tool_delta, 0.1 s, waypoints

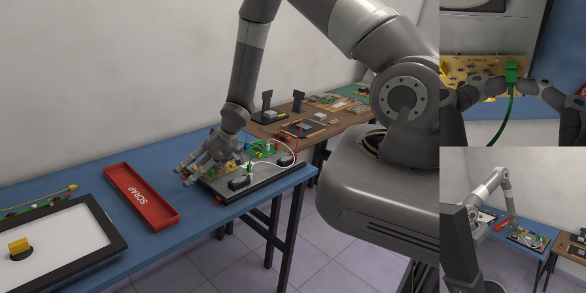R -18 580 930, -29 92 27, -77 -6 -63, 9, tips 0 -19 157, 30 127 155, 0 13 159, -30 126 155. Base. Camera 1447, 1 46 89, 100 -3 0

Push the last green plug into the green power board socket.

R505499509501501500491t500518488i500500500m500469478r500500500 B499500500
